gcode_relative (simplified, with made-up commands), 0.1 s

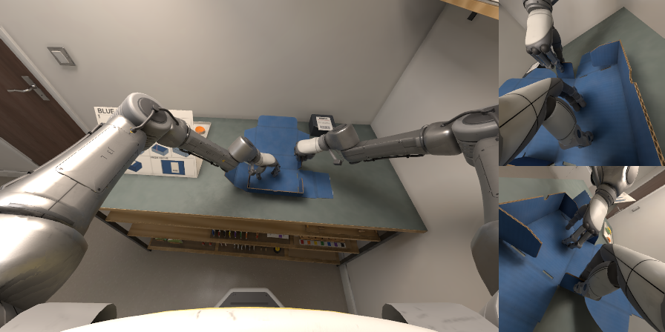R 693 -235 66, 31 -4 -95, 16 99 1, 0, tips 17 42 135, 18 55 135, 7 48 68, -11 47 60. L 634 -82 18, 1 -1 -100, -37 93 -1, 52, tips 13 -16 133, 26 -85 135, 7 -84 135, -11 -43 71. Base. Head 0 50. Camera 130 0 702, 64 0 -77, 0 -100 0

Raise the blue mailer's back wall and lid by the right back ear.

T1 G91 G1 X-6.7 Y0.8 Z-0.2
T2 G91 G1 X0.0 Y0.0 Z0.0 A0.0 B0.0 C0.0 S56.1
